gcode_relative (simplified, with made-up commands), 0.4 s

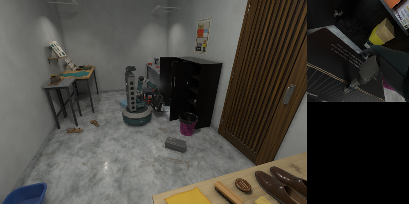R 458 -39 380, -17 3 -99, 98 -14 -17, 96, tips 15 -16 121, 21 109 123, 4 107 126. Base. Camera -603 -2359 1460, 34 85 -41, 93 -37 0

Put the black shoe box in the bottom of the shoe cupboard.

G91 G1 X-2.4 Y-20.7 Z-0.1 A-0.3 B0.0 C-2.8 S94.4
